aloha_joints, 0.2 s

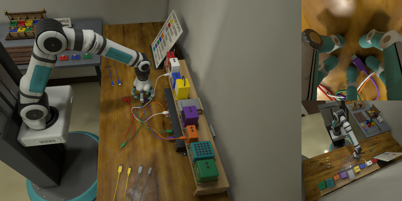R joints -15 25 104 0 51 83, 567 138 15, 0 0 -100, 38 -92 0, 45, tips 0 -30 147, 29 -9 147, 18 25 147, -18 25 147, -29 -9 147. Torso joints 471. Base. Camera 507 -609 906, 9 62 -78, 99 -13 1
[-0.265, 0.436, 1.814, -0.004, 0.889, 1.448, 0.29, 0.000, -0.030, 0.147, 0.029, -0.009, 0.147, 0.018, 0.025, 0.147, -0.018, 0.025, 0.147, -0.029, -0.009, 0.147, 0.471, 0.000, 0.000, 0.000]

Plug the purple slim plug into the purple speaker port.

[-0.251, 0.438, 1.811, -0.006, 0.890, 1.435, 0.29, 0.000, -0.031, 0.147, 0.030, -0.009, 0.147, 0.018, 0.025, 0.147, -0.018, 0.025, 0.147, -0.030, -0.009, 0.147, 0.470, 0.000, 0.000, 0.000]
